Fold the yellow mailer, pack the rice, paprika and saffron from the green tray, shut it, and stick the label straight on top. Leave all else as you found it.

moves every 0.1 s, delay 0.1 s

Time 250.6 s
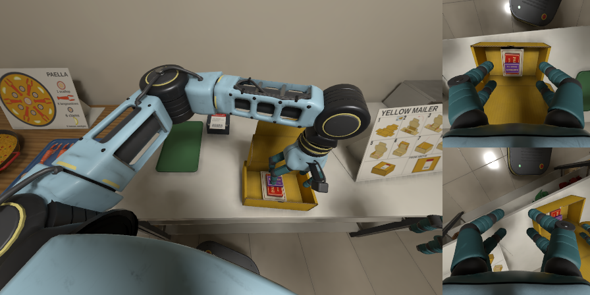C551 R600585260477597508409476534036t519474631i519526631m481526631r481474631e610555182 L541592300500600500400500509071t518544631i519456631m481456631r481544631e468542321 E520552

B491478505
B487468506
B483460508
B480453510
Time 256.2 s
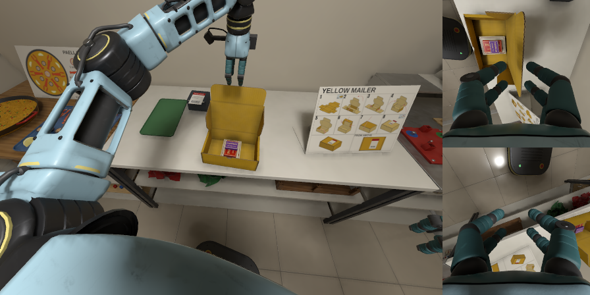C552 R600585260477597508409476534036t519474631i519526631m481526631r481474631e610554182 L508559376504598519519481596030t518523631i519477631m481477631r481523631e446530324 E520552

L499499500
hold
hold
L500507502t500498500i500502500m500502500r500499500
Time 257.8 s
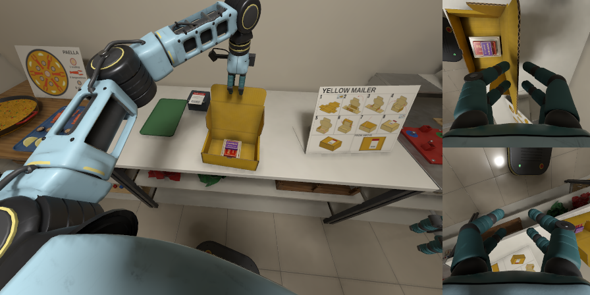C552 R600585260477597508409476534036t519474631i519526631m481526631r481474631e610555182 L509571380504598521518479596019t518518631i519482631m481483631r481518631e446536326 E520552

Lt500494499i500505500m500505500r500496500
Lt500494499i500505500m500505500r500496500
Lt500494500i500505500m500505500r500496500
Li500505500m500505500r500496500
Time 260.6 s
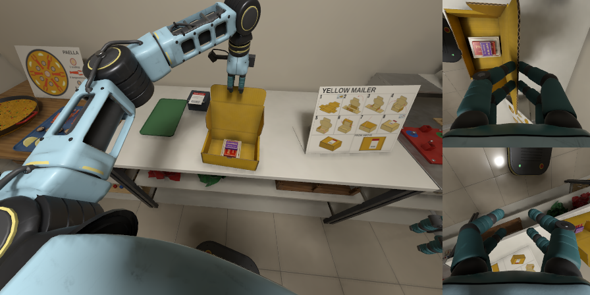C552 R600585260477597508409476534036t519474631i519526631m481526631r481474631e610555182 L508571377505596528518472594000t519506631i519493631m481493631r481507631e440536326 E520552

L492505468524500495500
L493508472524500495500
L495510478524500495500
L496512483523500496500m500518490r500483491e478503496
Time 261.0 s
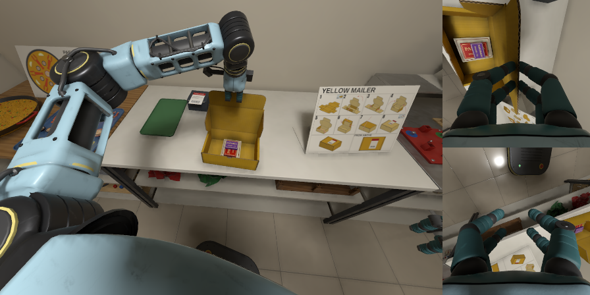C551 R600585260477597509409476534036t519474631i519526631m481526631r481474631e610555183 L507573369510583554515445582000t519507631i519493631m481493630r481507631e427538325 E520552

L496514486523500496500
L496516488523500496500
L497518491524500495500i500516492m500516492
L497520493524500495500i500517491m500516492r500481490
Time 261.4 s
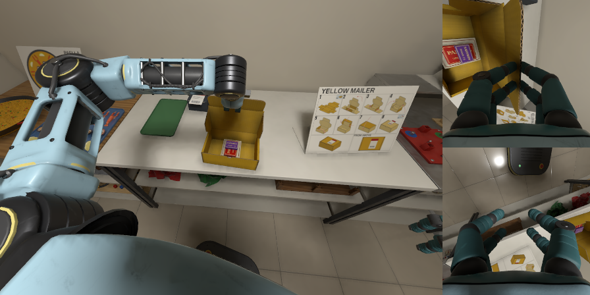C551 R600585260477597509409476534036t519474631i519526631m481526631r481474631e610555184 L506575366513567573512425566000t519508631i519494630m481495629r481509631e423539325 E520552

L498522496523500496500
L498522497523500496500
L498520497523500496500
L498519498524500495500
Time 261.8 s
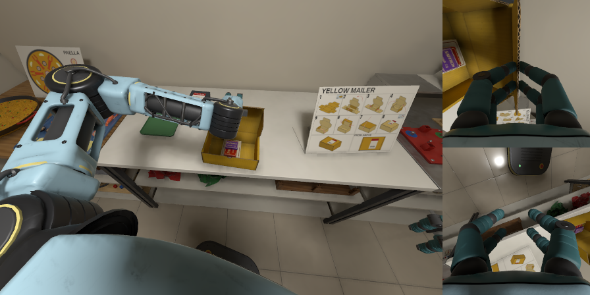C551 R600585260477597508409476534036t519474631i519526631m481526631r481474631e610554183 L506580363517540590508408539000t519508631i519494630m481494630r481508631e422545325 E520552

L498519499524500495500t500486494i500518490m500517491r500482491
L499519501525500495500
L499520503525500495500
L500522507524500496500
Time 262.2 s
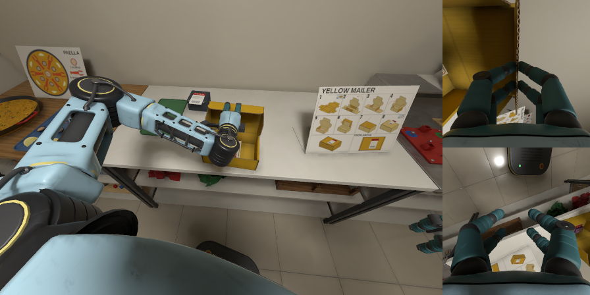C551 R600585260477597509409476534036t519474631i519526631m481526631r481474631e610554183 L506585364518515597503401515000t519507631i519494630m481494630r481508631e425550326 E520552

L501524511524500496500
L502527516524500496500m500518490r500483491e520534499
L503530521523501496500e518540496
L504532527519501496500e516542493
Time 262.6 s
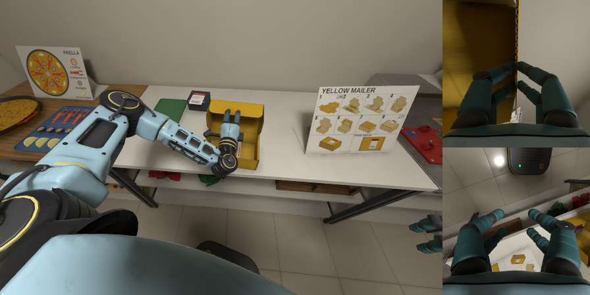C551 R600585260477597509409476534036t519474631i519526631m481526631r481474631e610555183 L507592368518486597498401486000t519507631i519494630m481494630r481507630e432559327 E520552

L504529528514501497500
L501513511504500499500
L497495490494500502500t500487494i500520488r500484492
L494481475486500503500
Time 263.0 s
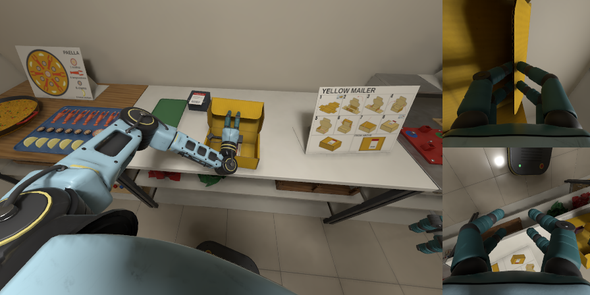C551 R600585260477597508409476534036t519474631i519526631m481526631r481474631e610555182 L508598373517473595495404474000t519507631i519493631m481493631r481507630e435569325 E520552

L493475471483500503500
L494473474481500503500t500488495i500520488m500521487r500485493
L495473478479500504500
L496476486478500504500
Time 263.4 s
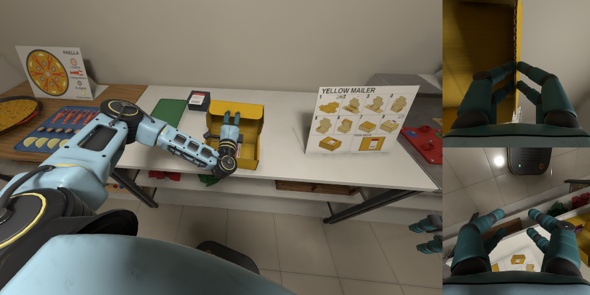C551 R600585260477597508409476534036t519474631i519526631m481526631r481474631e610555182 L506591365518492598498400492000t519507631i519494631m481494630r481507630e429564325 E520552

L497479492477500504500i500520489m500519489
L498482497477500504500
L498484499479501504500t500490496i500515492m500515492r500488495
L499489500485501502500t500497499i500505498m500505498r500496499
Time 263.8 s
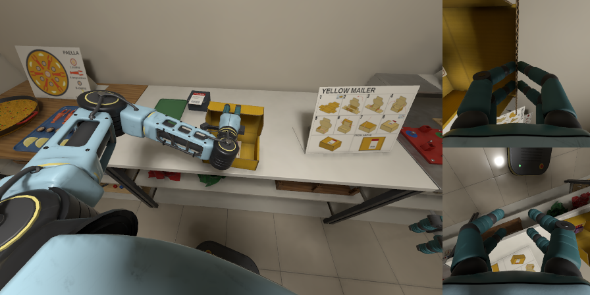C551 R600585260477597508409476534036t519474631i519526631m481526631r481474631e610555182 L506584363517522596505403522000t519507631i519494630m481494630r481508631e423556325 E520552

Lt500501500i500499500m500499500r500501500
Lt500503500i500497500m500497500r500503500
Lt500505500i500495500m500495500r500505500
Lt500517499i500482499m500482499r500518499
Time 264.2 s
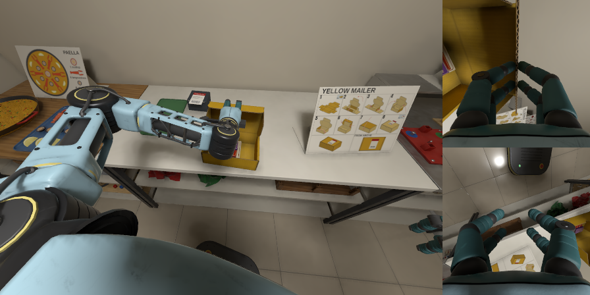C551 R600585260477597508409476534036t519474631i519526631m481526631r481474631e610555182 L506583363518529594505404529003t519510631i519491631m481491630r481511631e422554325 E520552

Lt500524500i500474500m500474500r500525500
Lt500521500r500521500
hold
Lm500494500
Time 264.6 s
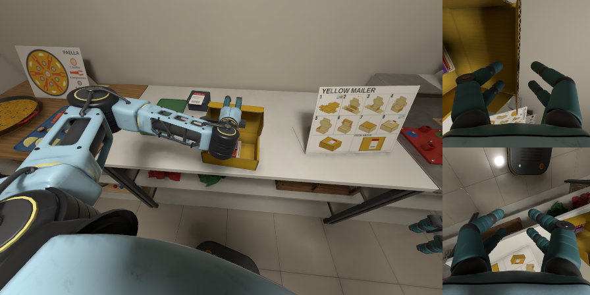C551 R600585260477597508409476534036t519474631i519526631m481526631r481474631e610555182 L506583363518529594505404529048t519533631i519469631m481469631r481532631e422554325 E520552

hold
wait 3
L498499497
L497496489500499500500e503496501
L495493480500498501500
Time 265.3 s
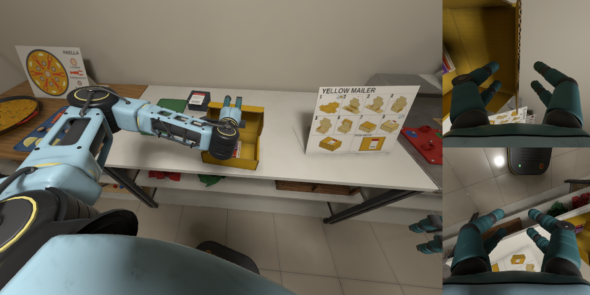C551 R600585260477597508409476534036t519474631i519526631m481526631r481474631e610555182 L505583362518529594505404529054t519535631i519465631m481465631r481535631e422554325 E520552

L495490476498495502500
L496489478494493503500
L498487486488494504500
L499485495482498504500
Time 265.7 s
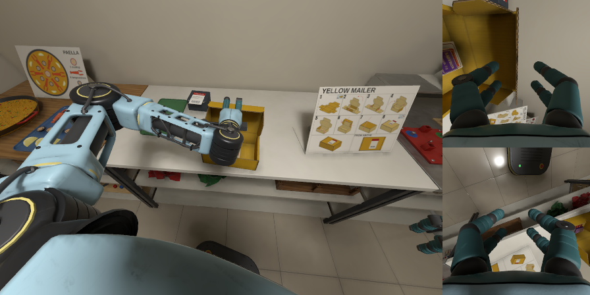C551 R600585260477597508409476534036t519474631i519526631m481526631r481474631e610555182 L504580355512533594506406533054t519535631i519465631m481465631r481535631e424553326 E520552

L499484500478501503500
L498483502476502502500
L499483503476503502500
L499482503476503502500
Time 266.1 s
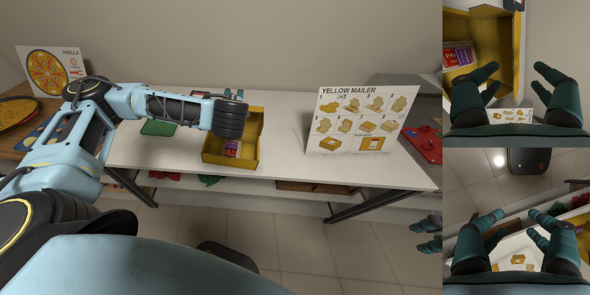C551 R600585260477597508409476534036t519474631i519526631m481526631r481474631e610555182 L504575355510559580510419558054t519535631i519465631m481465631r481535631e424548325 E520552

L500482503476503502500
L500484504475503502500
L501488510475502502500
L502494518476501503500
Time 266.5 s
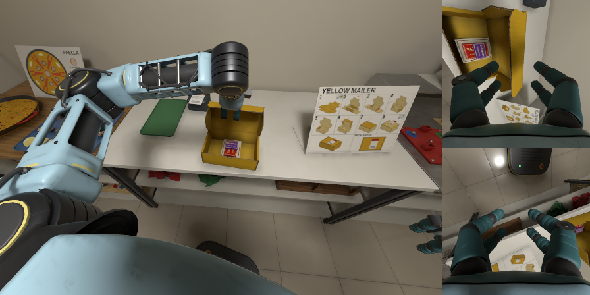C551 R600585260477597509409476534036t519474631i519526631m481526631r481474631e610555182 L504570356510577562514437576054t519535631i519465631m481465631r481535631e424546325 E520552

L503499524476501503500
L504502528477501504500
L504503529477500504500
L504503530477500504500
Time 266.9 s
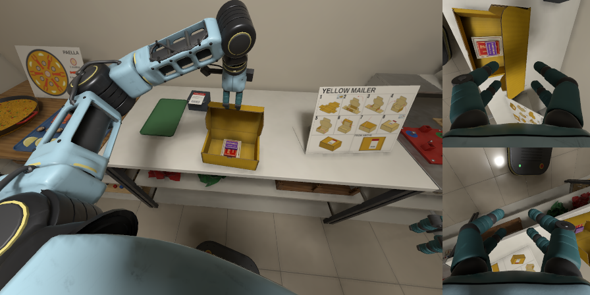C551 R600585260477597508409476534036t519474631i519526631m481526631r481474631e610555182 L506570364507593537517462591054t519535631i519465631m481465631r481535631e430544326 E520552

L504503530477500504500
L504503528478500504500
L502503519485500503500
hold
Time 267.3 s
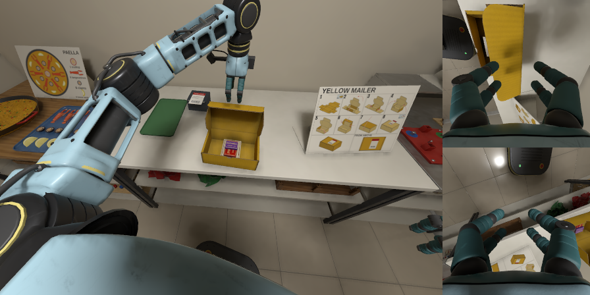C552 R600585260477597508409476534036t519474631i519526631m481526631r481474631e610555182 L508572374502600508519492598054t519535631i519465631m481465631r481535631e448541326 E520552

hold
hold
hold
hold
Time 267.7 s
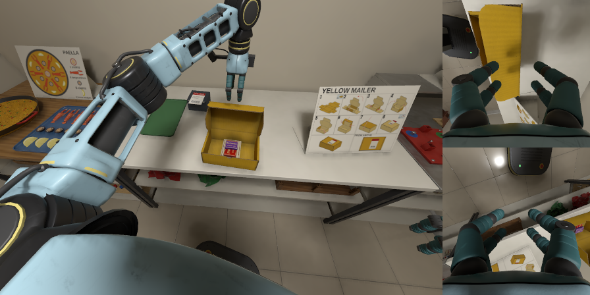C551 R600585260477597509409476534036t519474631i519526631m481526631r481474631e610555182 L508572375501600506519493598054t519535631i519465631m481465631r481535631e450541326 E520552

hold
hold
L499500499
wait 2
L499510499
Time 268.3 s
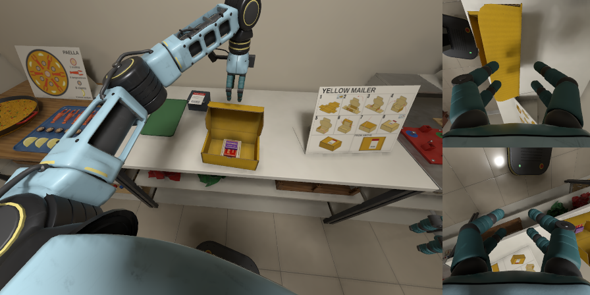C551 R600585260477597508409476534036t519474631i519526631m481526631r481474631e610555182 L508572375501600507519493598054t519535631i519465631m481465631r481535631e450541326 E520552

L499520498
L497526493
L495525487
L495524482e480513502
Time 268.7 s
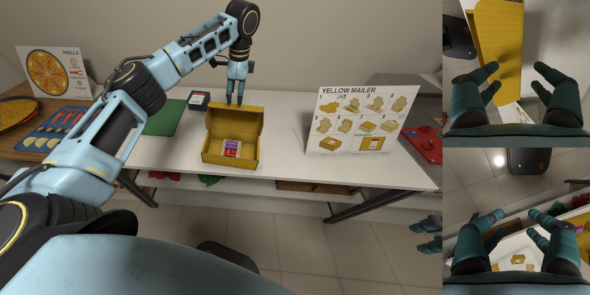C552 R600585260477597508409476534036t519474631i519526631m481526631r481474631e610555182 L508577374501600507518493598054t519535631i519465631m481465631r481535631e448544327 E520552

L494523479
L495524478
L495524479
L495525481m500499501
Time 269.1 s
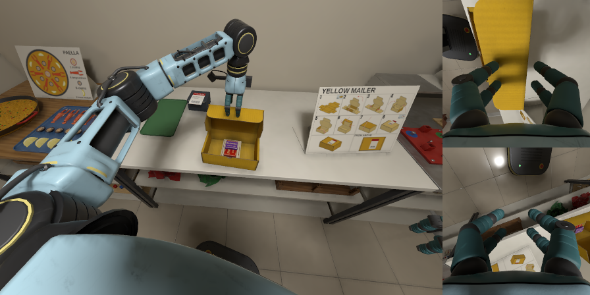C551 R600585260477597509409476534036t519474631i519526631m481526631r481474631e610555182 L507585368501600508518492598054t519535631i519465631m481465631r481535631e441548327 E520552

L495526482i500500501
L496527483
L496528483
L496528484
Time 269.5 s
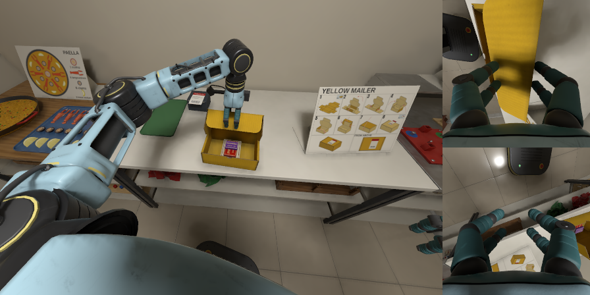C551 R600585260477597508409476534036t519474631i519526631m481526631r481474631e610555182 L506594362501600507518493598054t519535631i519465631m481465631r481535631e436553327 E520552

L496528484t500499500i500501500m500501500r500499500
L496527485503500499500t500494499i500510499m500510499r500490499
L496525486508500498500
L496524486514500497500i500511498
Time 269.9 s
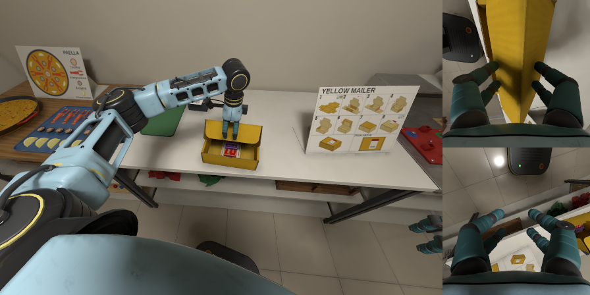C551 R600585260477597509409476534036t519474631i519526631m481526631r481474631e610555182 L505604356502600509518490598051t519533631i519466631m481466631r481533631e431559326 E520552

L496522487517500497500i500507499r500494500
L497516491514500497500r500496500
Li500505499m500504499
Lr500497500
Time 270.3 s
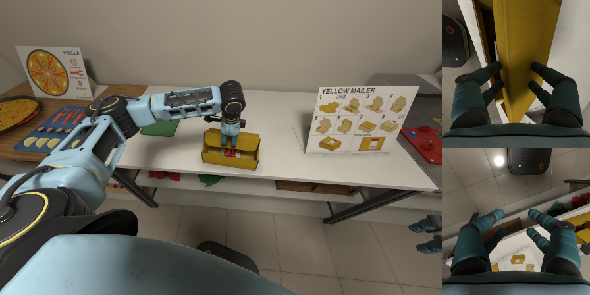C551 R600585260477597509409476534036t519474631i519526631m481526631r481474631e610555183 L504610353505597526518474595044t519530630i519470631m481470631r481529630e426561326 E520552

Lt500501500i500502499m500501499r500499500
Lt500502501i500500499m500499500r500501501
Li500499500m500498500r500502501
L498502501500500500500t500502500i500499500m500498500r500503500
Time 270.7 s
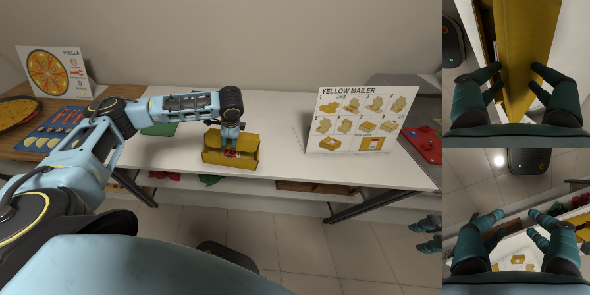C551 R600585260477597509409476534036t519474631i519526631m481526631r481474631e610555183 L504611352506596528518471594045t519531630i519469631m481469631r481530630e425562325 E520552

L498504499502500500500t500502500i500499500m500498500r500503500
L498506498505500500500
L498507497506500499500i500499500m500499500
L498507497506500499500t500499500i500503500m500503500r500497500
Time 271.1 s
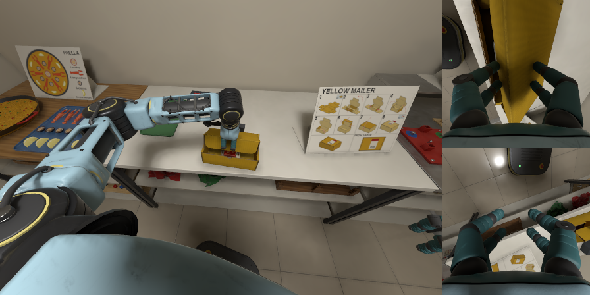C551 R600585260477597508409476534036t519474631i519526631m481526631r481474631e610555183 L504612352506595530518470594051t519534631i519467631m481466631r481533631e425562325 E520552

L498507497505500499500t500495499i500509499m500508499r500492499
L498507497505500499500
L498507497505500499500
L498507496504500499500t500497500i500505500m500504500r500494500
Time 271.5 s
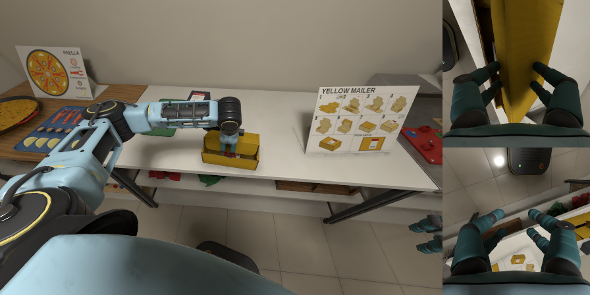C551 R600585260477597508409476534036t519474631i519526631m481526631r481474631e610555182 L504614351507593536517463591048t519533630i519469631m481469631r481533630e423563324 E520552

L498506496503500500500t500499500i500501500m500499500r500497500e499499500
L498504497502500500500t500500501i500499500r500499500
Li500499500m500498500r500499500
Lt500500501m500499500r500499500
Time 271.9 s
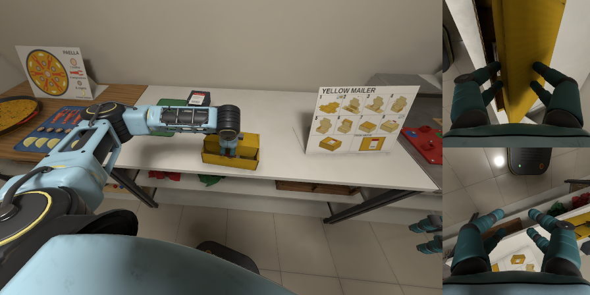C551 R600585260477597508409476534036t519474631i519526631m481526631r481474631e610555182 L503616350508591540517459590049t519533631i519468631m481468631r481533631e423564324 E520552

Lt500498500i500502500m500501500r500496500
Lt500495499i500506499m500505499r500493499
Li500507499m500506499r500492499
L499501500495500501500t500498500i500503500m500503500r500497500
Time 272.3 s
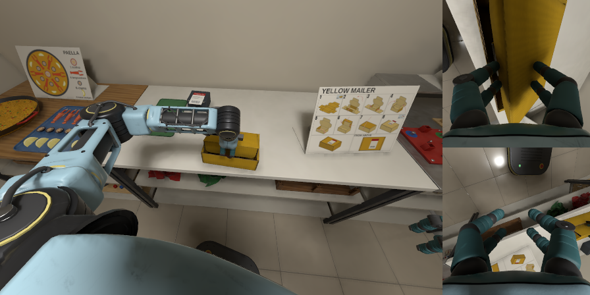C551 R600585260477597509409476534036t519474631i519526631m481526631r481474631e610555182 L503616350508591540517459590051t519534631i519467631m481467631r481534631e423564324 E520552

L498501498487500502500t500502500i500499500m500499500r500502500
L498502496481500503500i500498500m500498500
L498504496478500504500
L498507496478500504500
